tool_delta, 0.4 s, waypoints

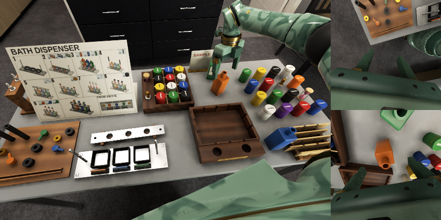R 256 452 516, 11 98 -18, 85 0 53, 106. L -513 274 92, -1 100 0, 92 1 -39, 60. Base. Head -22 55. Camera 585, 0 82 57, 100 0 0

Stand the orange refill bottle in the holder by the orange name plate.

R502500513500500500500 L500500500 B500500500
